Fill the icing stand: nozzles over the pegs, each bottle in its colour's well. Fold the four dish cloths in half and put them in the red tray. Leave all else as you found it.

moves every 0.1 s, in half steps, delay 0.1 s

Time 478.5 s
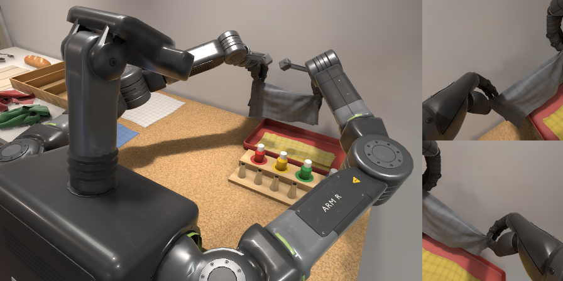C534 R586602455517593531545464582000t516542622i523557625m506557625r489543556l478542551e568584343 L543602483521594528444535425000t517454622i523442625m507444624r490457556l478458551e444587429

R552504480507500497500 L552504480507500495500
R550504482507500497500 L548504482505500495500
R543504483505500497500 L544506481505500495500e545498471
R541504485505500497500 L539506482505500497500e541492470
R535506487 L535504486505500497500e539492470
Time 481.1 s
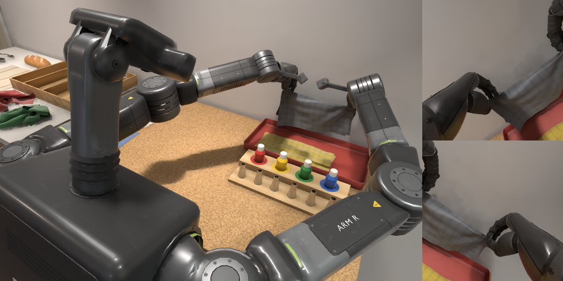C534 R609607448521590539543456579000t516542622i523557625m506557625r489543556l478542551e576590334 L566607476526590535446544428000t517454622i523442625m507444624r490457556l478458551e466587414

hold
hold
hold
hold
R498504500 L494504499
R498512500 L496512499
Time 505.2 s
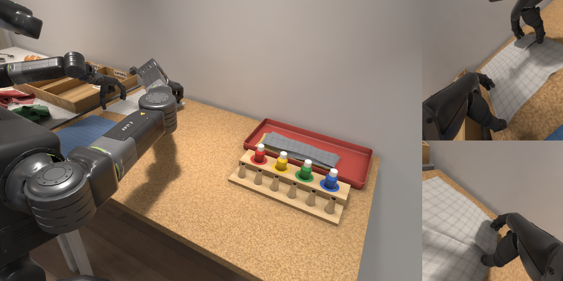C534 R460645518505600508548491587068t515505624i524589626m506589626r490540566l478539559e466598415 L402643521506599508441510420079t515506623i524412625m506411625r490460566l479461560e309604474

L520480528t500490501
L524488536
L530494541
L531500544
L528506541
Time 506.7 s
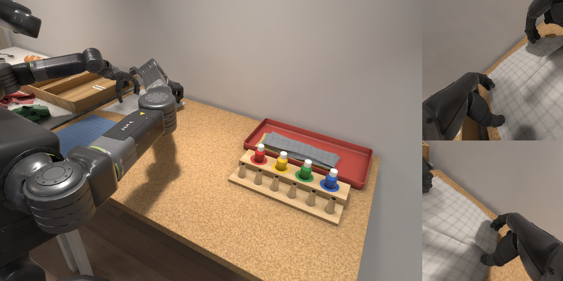C534 R460645518505600508548490587068t515505625i524589626m506589626r490540566l478539559e466598415 L413645537507599508440510420070t515497624i524412625m506411625r490460566l479461560e324605479

L505506509
L507506509t500494501
L507506509t500492501
L507504509t500489501
Rt500505500 L505504509t500487501
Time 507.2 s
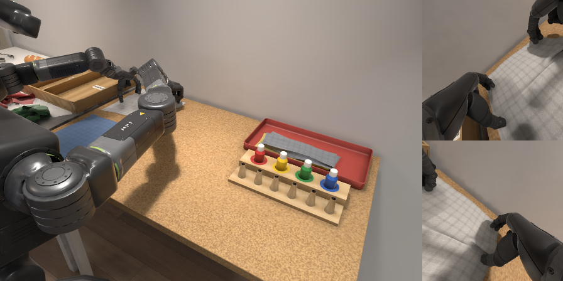C534 R460645518505600508548490587068t515505625i524589626m506589626r490540566l478539559e466598415 L414645539506600507441510420076t515503624i524412625m506411625r490460566l479461560e327605479

L505504507t500486500
Lt500486500
Lt500486500
hold
hold
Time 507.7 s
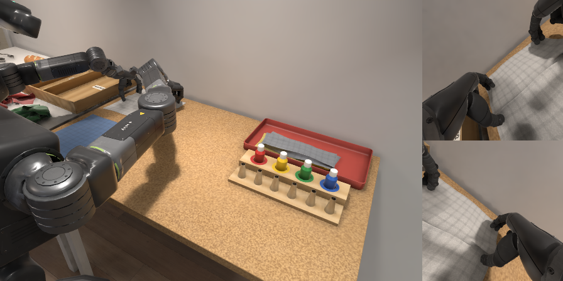C534 R460645518505600508548491587068t515505624i524589626m506589626r490540566l478539559e466598415 L415645540506600508441510420068t515494624i524412625m506411625r490460566l479461560e328605479

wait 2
R504498499 L502498500t501492501
R504492499 L500492500t501493501
R502488498 L500486500
R499482496t499504500i500498500m500497500 L501484496t500495500i500504500m500503500
R496480489500500500500t500505500i500493500m500492500 L499482492500500502500i500509500m500508500
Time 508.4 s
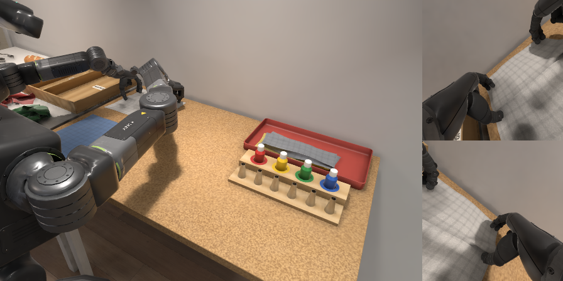C534 R461644518505600508548490587064t515509625i524589626m506589626r490540566l478539559e466598415 L415644541506599508441510420061t515487625i524412625m506411625r490460566l479461560e328605480

R494484485498500502500t500504500i500489500m500488500 L497484491497500504500i500512500m500512500
R493492483495500503500t500503500i500490500m500495500 L497490491495500503500t500497499i500505500m500506500
R493498483493500505500t500503500i500495500m500495500 L497496491493500503500i500504500m500505500e506490503
R491500480493500505500t500503500i500497500 L497500491493500505500i500501500m500501500
R491500480493500503500t500503500 L495500493495500505500t500493499i500505500m500504499r500500498l500500498
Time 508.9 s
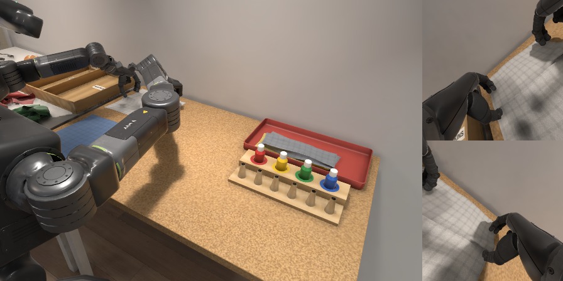C534 R459641515503600506548493587048t515515625i524577626m506578626r490540566l478539559e468596414 L414642539504600505440507420045t515482624i524422625m506422625r490460566l479461560e328603480

R491498482493500503500t500504499i500497499m500498499 L497500491495500505500t499500500i500501500m500501500r500499500l500500499
R493500483495500503500t500501500i500500499m500499500 L497500491495500503500t500494500i500503500m500504500r500500499
R494502485495500503500i500501500 L499500492t500503501i500499500m500500501r500500501l500500501
R498504489 L499502494498500502500
R499506494 L499506496
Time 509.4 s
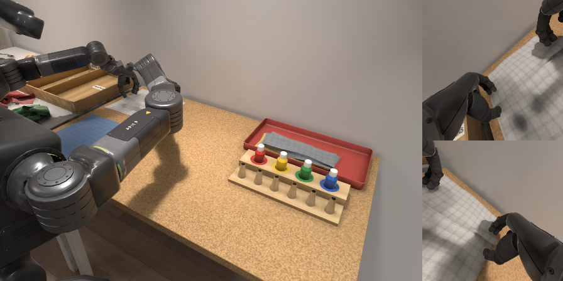C534 R457642512501600501548498588041t515518624i524575625m506575625r490540566l478539559e470596413 L413642538501600501440501420036t515478624i524426625m506426625r490460565l479461559e329602480

R499508496 L500508498
R501510496t500501500 L500510498
R501512496 L500510498
R501510496 L500510498
R500508498e493500503 L500508498
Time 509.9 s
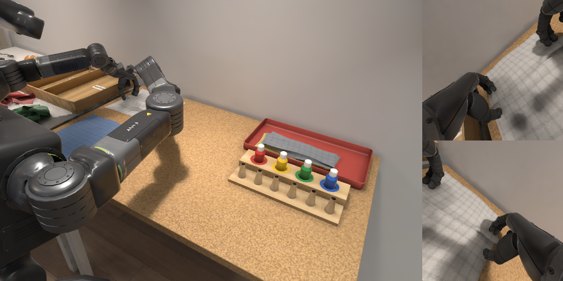C534 R457645511500600500548500588042t515518625i524576625m506575626r490540566l478539559e470598413 L413645537500600500440500420041t515481625i524425625m506425626r490460566l478461559e329603480

R500504498 L501506496
R500504498 Lm500499500
Rm500501500 L501506496
hold
hold
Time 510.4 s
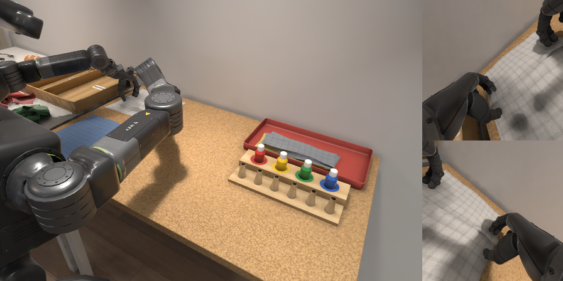C534 R457646511500600500548500588042t515518625i524576625m506575625r490540566l478539559e470597413 L413646537501600500440501420041t515481624i524425625m506425625r490460566l478461559e329603480

Rt500505500i500495500m500495500 Lt500495500i500505500m500505500
hold
Ri500495500m500495500 Li500505500
R501504496t501506500i500495500m500495500 Lt501494500i500505500m500505500
Rt501506500i500495500m500495500 Lm500505500
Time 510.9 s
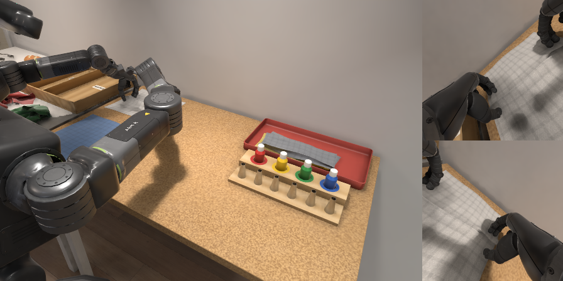C534 R456646511500600500548500588036t514519625i524570625m506570625r490540566l478539559e470597413 L413646537500600500440501420036t514481625i524430625m506428625r490460566l478461559e329603480

R502504498t501507500i500495500m500495500 Lt501498500i500505500m500505500
Rt501503500i500495500m500495500 Li500505500m500506499
Rt501503499i500495500m500495500 Li500505500m500501499
Ri500494500m500494500 Li500505500
Ri500494500m500494500 Li500505500
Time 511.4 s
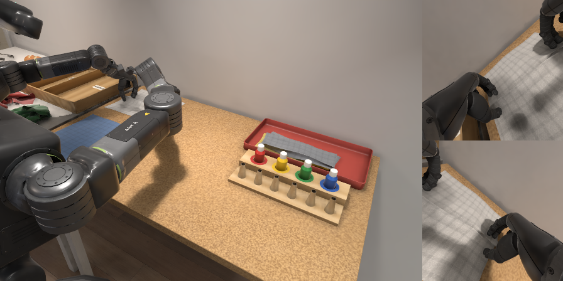C534 R456646511500600500548500588028t514520625i524562626m506564626r490540566l478539559e470597413 L413646537500600500440500420031t514480625i524438625m506431625r490460566l478461559e329603480

Ri500494500m500497500 Li500505500
Ri500493499m500500499 Li500506500
Ri499493499 L498506498i500506499
Rt500506500i499495499m500496499 Lt500495499i500503499
Rt501517496i497490496m500491497r500501498l501501498 Lt501483497i498507497m500505499r500500499l500500499
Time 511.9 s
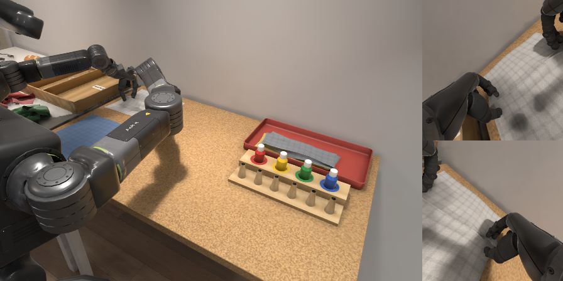C534 R457646511500600501548499588021t515523624i525557627m506562625r490540566l478539559e470597413 L413646537501600500440500420029t515481625i524444626m506430625r490460566l478461559e329603480

Rt502528491i496484493m499485494r500500497 Lt502472493i497510496m500511497r500500497l501500497
Rt503527490i496483493m499486494l501501497 Lt504465488i497513494m500514495
Rr500500497 Lt503473490i498511496m500511496r500500497l501499497
Rt502521492i497487495m500491496r500500497l500500498 Li498512496m500506498r500500497
Rt503522491i497485494m499490496r500500497l500500498 Lt504480492i497513495m500504499r500500497l500500498
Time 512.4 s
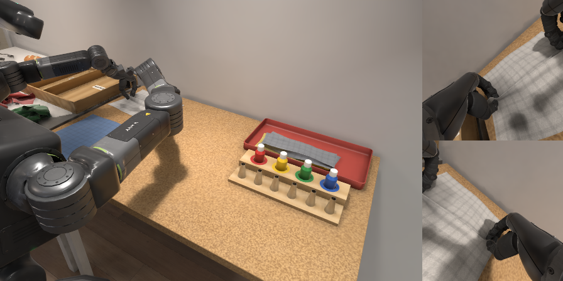C534 R456646511500600500548500588000t516537622i522550624m506550622r490540562l479540556e470597413 L413646537501600500440500420000t514462621i523450624m506444621r490460562l479460556e329603480

Rt503523490i498483493m499490495r500500497l500500498 Lt504479491i496514494m499506498r500500497l500500498
Rt503524490m499489495l500501498 Lt505479491i496516494m499507498l500499498
Ri495484493r500501497l500501498 Lt505478491r500499497l500499498
Rt502525489i494484492m497488494l500501498 Li495516493m500507498l500499498
Rt502526489r499501498 Lt505476490i495516492m500508497r500499498
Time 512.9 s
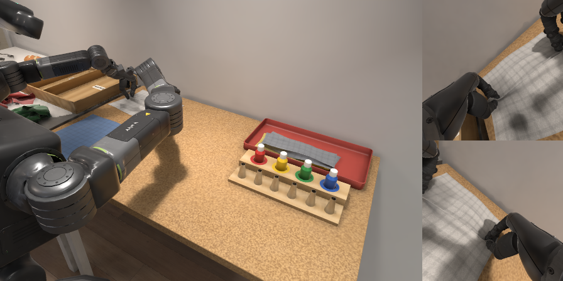C534 R456646511500600501548499588000t516537622i524548625m508549623r491541558l479541553e470597413 L413646537501600500440501420000t513461622i523452625m505445622r490460559l479459553e329603480

Ri493485493m497487494r499501499l500501499 Lt505475489m500509496r500499499l500499499
Rm499487493 Lm500509496
Rt503527488r500502499 Lr500499499
Rm498486493 Lr499499499
Rt503526489i494487494m498488493r500501500 Lt505477490i495515493
Rt502517494i497496497m499496496r500498502l500499501 Lt504487496i498506497m500503499r500501502l501501502
Rt501503500i499508501m500507500r500498506l501498505 Lt503501501i500492501m500497502r500502506l501501503
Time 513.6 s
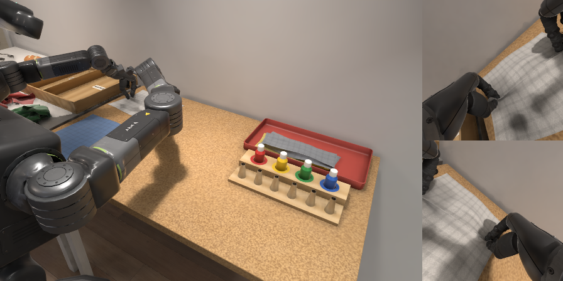C534 R456646511500600501548499588000t515537623i525547625m506548624r490543556l478542551e470597413 L414646537501600500440501420000t513460622i524451625m506446623r490458556l478458551e329603480

Rt500495501i500509500m500512501l501498507 Lt502508502i499493499m500493502r500501508l500502504
Ri501514501m500512501r500499504 Lt502509502i500486501r500501507l500501503
Rt501493501i500516500m500507501r500500502l500499504 Lt501509502i500487500m500494501
Ri499514499r500500502l500500502 Lt501509502i500489501m500495502r500500502l500500502
Ri499510499r500500502l500500501 Li500492501
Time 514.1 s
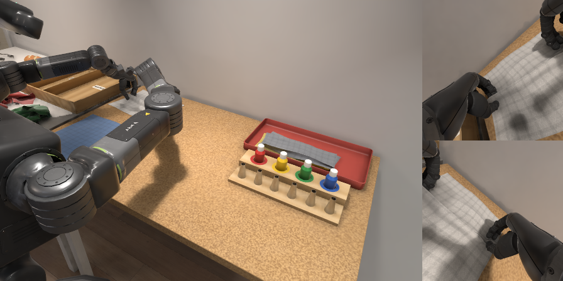C534 R456646511500600500548500588010t515535624i524558625m506561625r490540563l479539558e470597413 L413646537501600500440501420009t515465623i523441625m506440624r490460565l478460556e329603480

Rt500491501i499510499m500506501r500500502 Lt501513501i500490500m500491501l500500502
Rt500489501i501502501m500508501r500500502 Lt500514501i500491500m500490501
Rt500489501i501498501m500509501 Lt500513501i500493500m500490501l501500501
Rt499490501i501496501 Lt500507501i500492500m500494501l501501502
Rt500499500i500502500m500501500 L499504496t500494499i501500500m500502499r500500499l501501501
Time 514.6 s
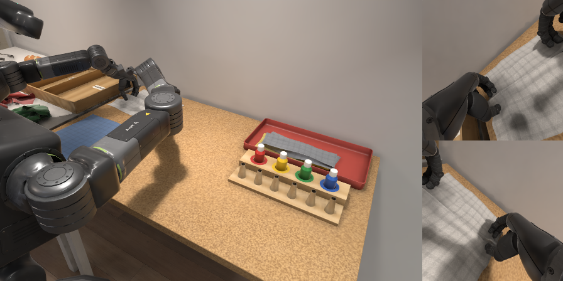C534 R456646511500600500548500588024t516529624i523569625m506566625r490541566l479539559e470597413 L413646537501600500440501420028t515474624i523429625m506432625r490460566l478460558e329603480

R501502496t500509499i499500500m500495499r500500498l500500499 Lt501485497i500507499m500508498r500500497l500500498
Rt501517496i499496499m500491498r500500497l501500497 Lt502478494i500511499m500511497l501500497
Rt502521494i499493498m500490497r500500497 Lr500500497
Rt501513496m500494498 L500500498t501491497l501500499
R501498494t500497501i500498500m500502501r500500501l500500501 Lt499506502i500501500m500497501r500499500l500500501
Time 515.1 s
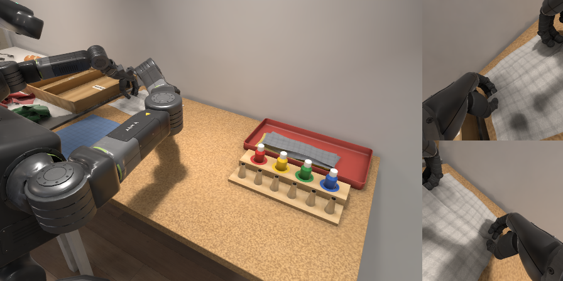C534 R456646511500600500548499588011t516538622i523569625m506561623r490541564l479539557e470597413 L413646537501600500440501420006t517458620i523433624m506440622r490460563l479461557e329603480

Rt499483504i501503501m500509502r500500502 L499498496t498518505i500497501m500491503r500500502l500500502
R501494496t498474505i501511502m500517503l500500502 L499496496t498527505i500490501m500483503l500500503
R500494498t499486503i501504501m500508501r500500502l500500502 L501494496t499515503i500496501m500493502r500500502
R500492498t499489501i500507501m500508501 L500492498t500512501i500492501m500491501r500500502
R501488496t500497500i500501500m500501500 L500490498t500504500i500499500m500496500
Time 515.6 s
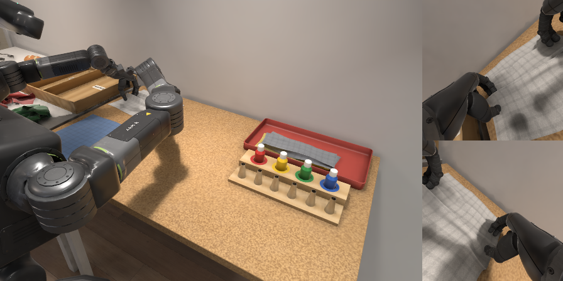C534 R457646511500600500548500588033t515524624i524572625m506572625r490540565l479539559e470597413 L413646537500600500440500420033t515476624i523428625m506429625r490460565l479461559e329603480

R499482494t500492500i500506500m500506500 L501484496t500507500i500494500m500490500
R497480493t500497500i500501500m500502500 L501478494502500500500t500502500i500499500m500498500
R495478491502500498500t500493500i500506500m500507500 L499476494502500498500t500507500i500494500m500495500
R493478491504500499500t500497500i500503500m500503500 L497478493502500498500t500504500i500497500m500499500
R490478486505500497500t500493500i500508500m500507500 L497478491505500497500t500508500i500492500m500493500
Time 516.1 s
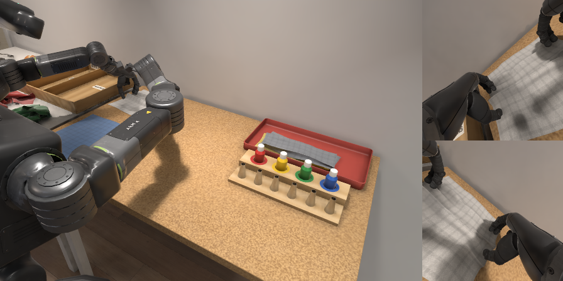C534 R456642510501600501548499588046t515516624i524577626m506577625r490540566l479539560e471595413 L413642537501600501440501420047t515484624i523423625m506421625r490460566l479461560e328602480

R488480484507500497500t500498500i500502500m500502500 L498478489507500497500t500503500i500497500m500498500
R487482482507500497500t500493500i500506500m500507500 L496482489507500495500t500507500i500493500m500493500
R485488481507500497500t500497500i500502500m500503500 L496488487507500495500t500503500i500497500m500497500
R485494479507500495500t500492500i500508500m500507500 L496494487507500495500t500507500i500493500m500493500
R485498479507500497500t500489500i500511500m500511500 L496496487505500495500t500511500i500489500m500489500
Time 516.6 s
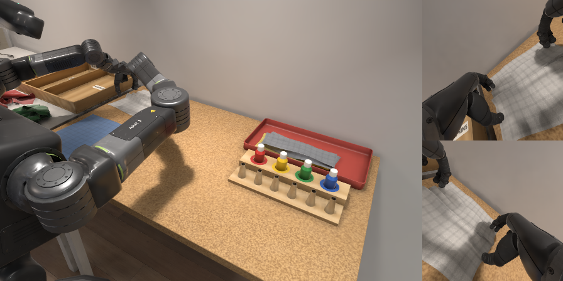C534 R453638507503600506548493587062t515508624i524585626m506586625r490540566l479539560e475593411 L412638535504600506440507420064t515493624i524414625m506413625r490460566l479461560e324601479

R488498484507500497500t501485500i500515500m500515500 L496498489505500495500t500514500i500488501m500485500
R492498488t501485499i500514499m500515500 L497498491t500514499i500489500m500486500
Ri500508498 Li500493498
R499498496 Li500495499
L500498498
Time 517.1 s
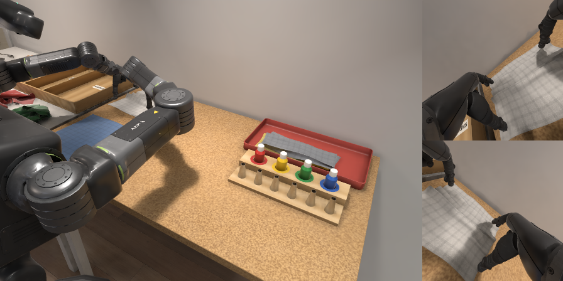C534 R450637504506599510548488587096t515489623i524603625m507605626r490540566l479539560e477593409 L411638533507599510441512420096t515510623i524398625m506395626r490460566l479461560e321602478

Lt500501500
hold
hold
R503498496
hold
R503498496
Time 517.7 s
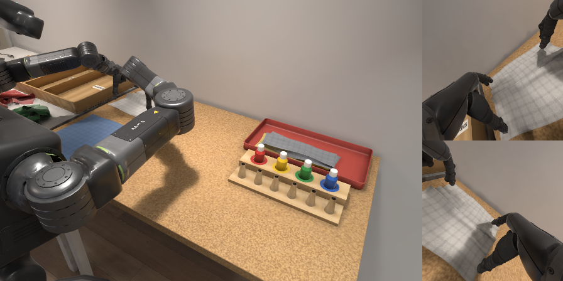C534 R450638504506599510548488587096t515488623i524601626m507606626r490540566l479539560e477593409 L411638534507599509441512420096t515512623i524394624m506394626r490460566l479461560e321602478

hold
hold
R490508496e493500503 L496506501
R483518495 L491516505
R485522495 L491522505
R494522497 L496522501
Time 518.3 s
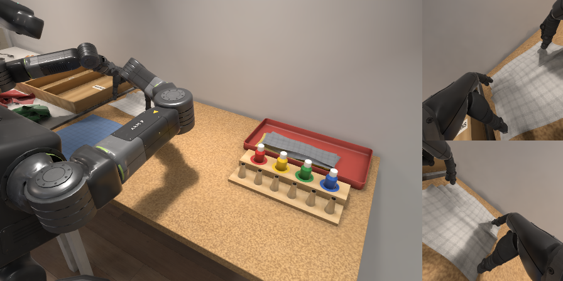C534 R449640504506599510548488587096t515488623i524601626m507606626r490540566l479539560e477593409 L410639534507599509441512420096t515512623i524394624m506394626r490460566l479461560e320603478

R500520498 L500520498
R501516496 L501514496
R501510496 L501510496
R500506498 L500508498
R500504498 Le502496500
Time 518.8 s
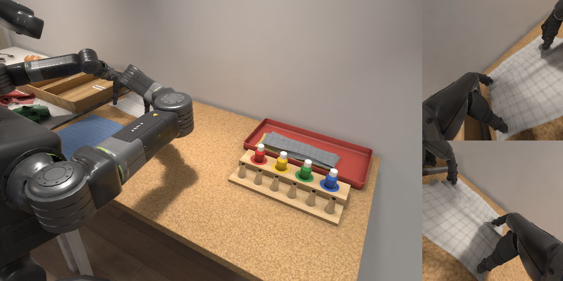C534 R448645504506599510548488587096t515488623i524601626m507606626r490540566l479539560e477596410 L410644535507599510441512420096t515512623i524394624m506394626r490460566l479461560e320605478

R500506498 L501506496
R501504496 L499506494t501500500
R499504494 L497506491
R498504489 L496506489
R498504488t499499500 L492506485
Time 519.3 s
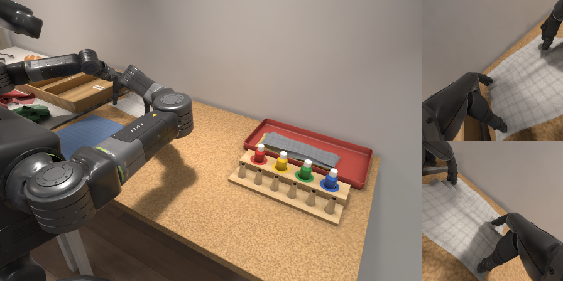C534 R448645504506599510548489587096t515489623i524601626m507606626r490540566l479539560e476596410 L410645534507599509441512420096t514511623i524394624m506394626r490460566l479461560e320604478

R496504485t499497499 L491506480t503504499
R495506483 L489506478
R493506481t499494498 L490508474t504510497
R491506478t498491497 L490504474t503509497
R491506478t498489496 L488504472t503509497
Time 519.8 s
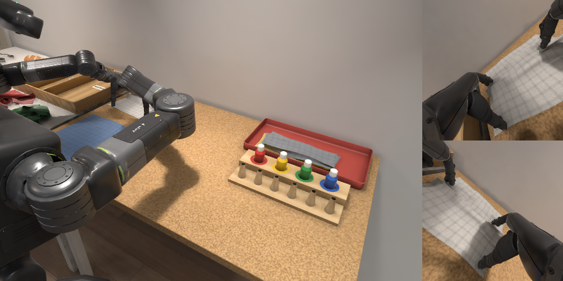C534 R447645501505599510548488587093t516495625i524601626m507606626r490540566l479539560e478596409 L408645531507599509441512420096t515508624i524394624m506394626r490460566l479461560e316604477

R489506478t498488496 L488504472t503509497
R489506478t499488496 L488504472t504507498
R491504478t500490496e507496495 L488504472t502506498
R491504478 L488504472t501504498
R491504480t501495498 L490504474
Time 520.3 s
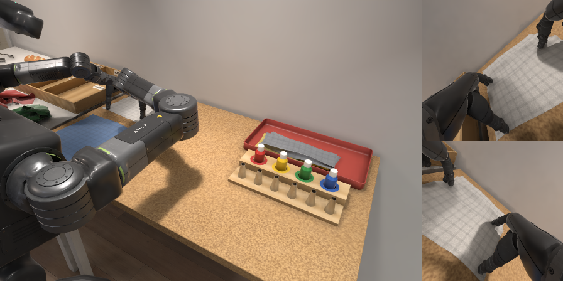C534 R445645497506599510548489587096t514487622i524601626m507606626r490540566l479539560e480596408 L405645525507599509441512420096t517514623i524394624m506394626r490460566l479461560e312605475

R493502481t501498499 L490504476t500503499
R495502483t502500500 L492502476
R494502485t502499500 L491502478t500503499
R494502485t502499500 L493504483
R494504487 L494504485
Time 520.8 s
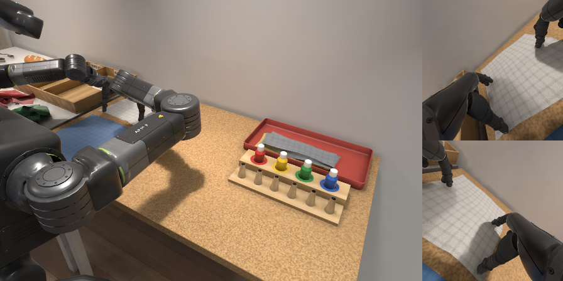C534 R443645493506599510548488587096t516488622i524601626m507606626r490540566l479539560e481595407 L403645520507599509441512420096t516513623i524394624m506394626r490460566l479461560e309605474

R496504489t501497498 L496504487
Rt502495498
Rt502494498 L497504493
Rt504494498
Rt501494498
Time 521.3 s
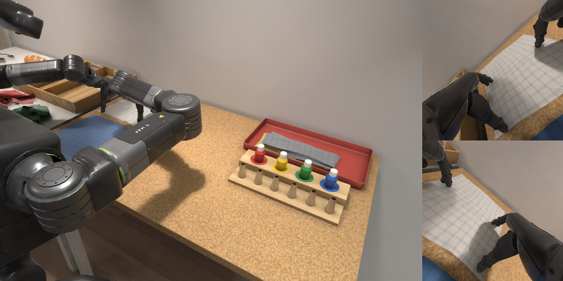C534 R443645492506599510548489587096t517489623i524601626m507606626r490540566l479539560e482595406 L402645518507599509441512420096t515512623i524394624m506394626r490460566l479461560e308605473

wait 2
R497496495 L499496496
R499490496t499503501i500500499m500498500 L499490496t500499500i500507501m500502499
R500486500t498512502i500495500m500492500 L502486500t500491501i500512501m500508500
R505484505t498516502i500492499m500489500 L505482505t499485502i500514501m500512500
R511484508500500502500t499512501m500489500 L510482512500500502500t500486501i500512500m500513500
